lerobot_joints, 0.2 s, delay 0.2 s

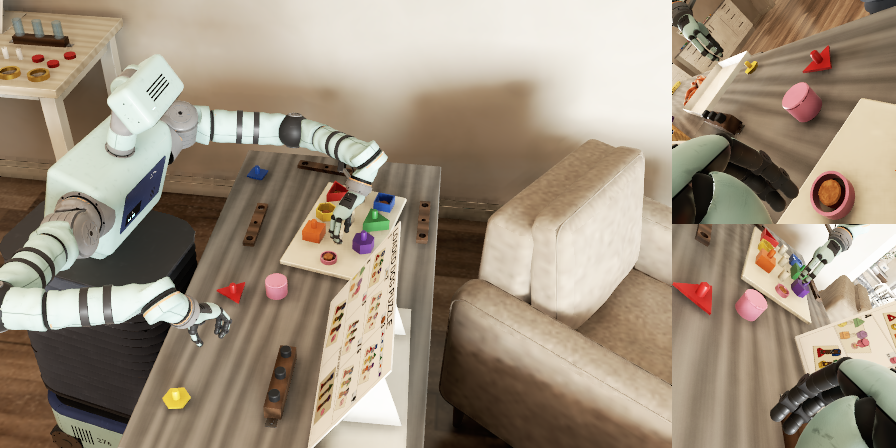R joints 34 105 -12 114 143 -65 -20, 479 -317 128, 0 1 -100, 50 87 0, 32, tips 13 17 104, 18 61 105, 3 62 105. L joints 88 49 -49 68 144 -106 -33, 614 139 86, -1 0 -100, 24 97 0, 32, tips 12 -16 105, 18 -60 105, 3 -61 106. Torso joints 109. Base. Camera 1057 -1238 1260, -25 74 -62, 95 32 1
{"right_j1.pos": 34.0, "right_j2.pos": 104.7, "right_j3.pos": -11.9, "right_j4.pos": 113.7, "right_j5.pos": 143.4, "right_j6.pos": -65.0, "right_j7.pos": -20.1, "right_grip.pos": 39, "right_thumb_x.pos": 12.7, "right_thumb_y.pos": 17.4, "right_thumb_z.pos": 104.1, "right_index_x.pos": 17.9, "right_index_y.pos": 61.3, "right_index_z.pos": 105.1, "right_middle_x.pos": 3.3, "right_middle_y.pos": 61.8, "right_middle_z.pos": 105.1, "left_j1.pos": 87.9, "left_j2.pos": 49.1, "left_j3.pos": -49.0, "left_j4.pos": 68.1, "left_j5.pos": 144.1, "left_j6.pos": -105.6, "left_j7.pos": -33.4, "left_grip.pos": 39, "left_thumb_x.pos": 12.1, "left_thumb_y.pos": -16.2, "left_thumb_z.pos": 105.0, "left_index_x.pos": 18.0, "left_index_y.pos": -60.2, "left_index_z.pos": 105.5, "left_middle_x.pos": 2.9, "left_middle_y.pos": -60.9, "left_middle_z.pos": 105.7, "t1.pos": 108.9, "forward.pos": 0.0, "left.pos": 0.0, "turn_left.pos": 0.0}

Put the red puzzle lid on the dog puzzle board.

{"right_j1.pos": 34.0, "right_j2.pos": 104.7, "right_j3.pos": -12.0, "right_j4.pos": 113.7, "right_j5.pos": 143.3, "right_j6.pos": -65.1, "right_j7.pos": -20.1, "right_grip.pos": 39, "right_thumb_x.pos": 12.9, "right_thumb_y.pos": 17.6, "right_thumb_z.pos": 104.3, "right_index_x.pos": 17.9, "right_index_y.pos": 60.4, "right_index_z.pos": 104.7, "right_middle_x.pos": 3.3, "right_middle_y.pos": 61.1, "right_middle_z.pos": 104.6, "left_j1.pos": 86.2, "left_j2.pos": 47.4, "left_j3.pos": -50.0, "left_j4.pos": 86.6, "left_j5.pos": 140.9, "left_j6.pos": -99.5, "left_j7.pos": -26.1, "left_grip.pos": 40, "left_thumb_x.pos": 13.1, "left_thumb_y.pos": -17.0, "left_thumb_z.pos": 105.0, "left_index_x.pos": 18.0, "left_index_y.pos": -61.2, "left_index_z.pos": 105.4, "left_middle_x.pos": 2.9, "left_middle_y.pos": -62.2, "left_middle_z.pos": 105.7, "t1.pos": 108.9, "forward.pos": 0.0, "left.pos": 0.0, "turn_left.pos": 0.0}
